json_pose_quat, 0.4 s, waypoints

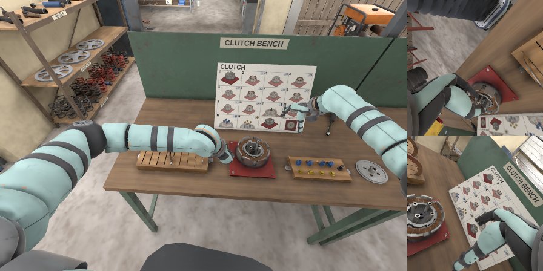R 643 -232 217, 0 0 -100, 83 56 0, 81, tips 13 -10 103, 18 89 104, 3 90 105. L 493 5 180, 88 -13 -46, 44 59 67, 9, tips 13 -24 104, 13 -55 105, 6 -36 62. Base. Head 11 47. Camera 75 14 703, 66 13 -74, 19 -98 0
{"right": {"position": [0.643, -0.232, 0.217], "rotation": [0.001, 0.471, 0.882, -0.001], "gripper": 0.081, "thumb": [0.013, -0.010, 0.103], "index": [0.018, 0.089, 0.104], "middle": [0.003, 0.090, 0.105]}, "left": {"position": [0.493, 0.005, 0.180], "rotation": [0.485, 0.412, 0.750, 0.183], "gripper": 0.009, "thumb": [0.013, -0.024, 0.104], "index": [0.013, -0.055, 0.105], "middle": [0.006, -0.036, 0.062]}, "base": [0.000, 0.000, 0.000], "head": [0.189, 0.826]}

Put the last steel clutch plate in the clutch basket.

{"right": {"position": [0.643, -0.233, 0.217]}, "left": {"position": [0.495, 0.037, 0.192], "rotation": [0.363, 0.252, 0.888, 0.126], "index": [0.012, -0.055, 0.105]}, "head": [0.188, 0.825]}
